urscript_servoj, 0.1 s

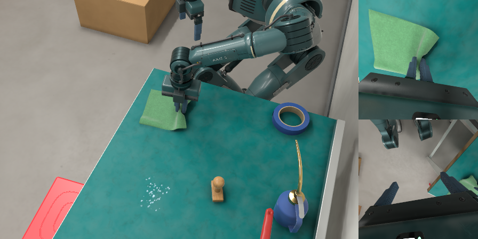R joints 102 6 -77 97 -76 102 -85, 348 53 126, 0 0 -100, 0 100 0, 110. L joints -47 138 34 94 121 -67 84, 490 300 32, 1 0 -100, -81 59 -1, 10. Torso joints 168. Camera 809 1017 1014, -24 -55 -80, -92 40 0
servoj([1.7877, 0.0965, -1.3383, 1.6942, -1.3194, 1.7889, -1.4905]) # right
rq_move(0) # right
servoj([-0.8190, 2.4120, 0.5994, 1.6367, 2.1198, -1.1703, 1.4631]) # left
rq_move(231) # left
set_torso([0.168])

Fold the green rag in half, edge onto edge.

servoj([-0.8242, 2.4521, 0.6507, 1.5747, 2.1412, -1.2016, 1.4753]) # left
rq_move(234) # left
